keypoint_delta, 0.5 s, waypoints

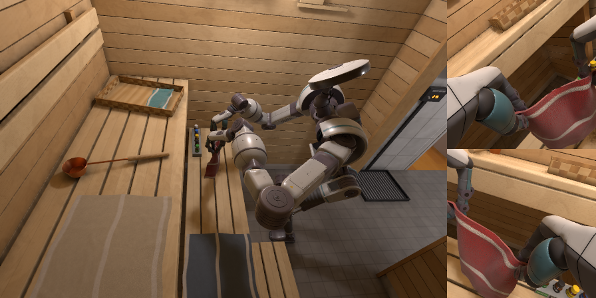R 64 932 1082, -2 94 -35, -99 -7 -12, 0, tips 20 44 154, 30 63 155, 6 62 155. L 48 881 901, -5 100 4, 96 6 -27, 0, tips 20 -47 154, 30 -66 156, 6 -65 154. Base. Camera 1230, 8 69 72, 99 -11 0

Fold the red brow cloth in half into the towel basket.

R479452504476512552476510556t502513496i499490496m500496499 L488494517485500507484497499t502487496i499512496m500502499 B500500500
